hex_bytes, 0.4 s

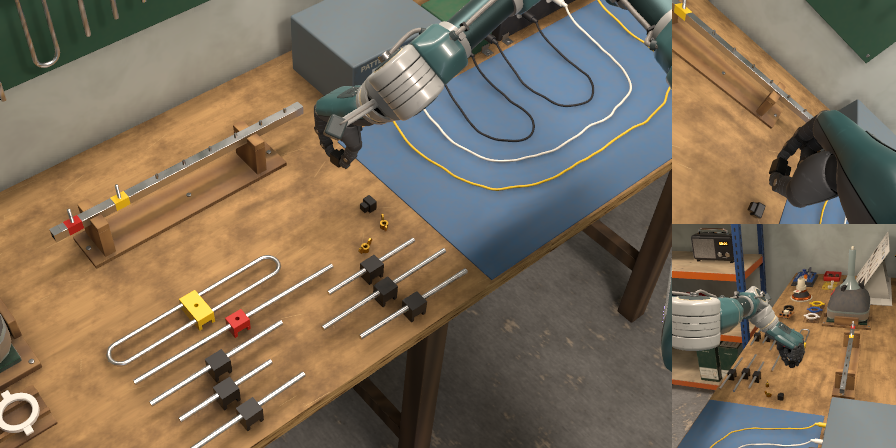R 3 973 973, -1 100 0, -67 -1 74, 4, tips 15 35 124, 16 63 125, 7 44 66, -9 40 59, -21 40 53. Base. Camera 1086, 0 76 65, 100 0 0

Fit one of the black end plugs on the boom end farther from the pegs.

8068025E1800800800FFF80E8077FE80080080080180E7E280080D7F37F98107EB800800800
